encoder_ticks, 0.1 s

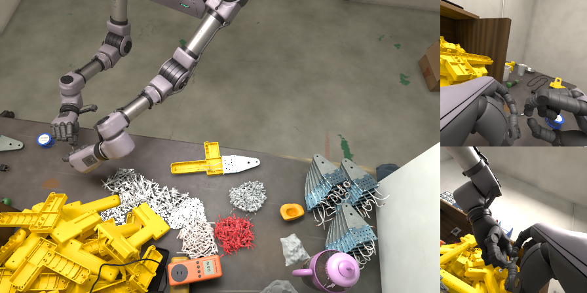R joints 20 0 88 91 -33 -80, 683 -87 125, 76 53 -37, 30 21 93, 4, tips 16 33 108, 22 60 110, 5 43 74, -11 40 66, -27 37 60. L joints 50 -17 54 36 -64 2, 696 -77 110, -15 -72 -68, -95 30 -10, 0, tips 16 -39 108, 21 -51 110, 5 -45 64, -12 -43 57, -28 -40 52. Torso joints 343. Base. Camera 897 546 1132, -40 -15 -91, -42 91 3
2280,2051,3046,3078,1668,1135,4,16,33,108,22,60,110,5,43,74,-11,40,66,-27,37,60,2614,1857,2663,2461,1319,2070,0,16,-39,108,21,-51,110,5,-45,64,-12,-43,57,-28,-40,52,343,0,0,2048

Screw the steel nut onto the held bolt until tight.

2289,2046,3055,2991,1644,1223,4,16,33,108,22,60,109,5,43,74,-12,41,66,-27,37,60,2615,1857,2661,2462,1319,2069,0,17,-43,106,21,-48,107,5,-45,64,-12,-43,57,-27,-40,52,343,0,0,2048
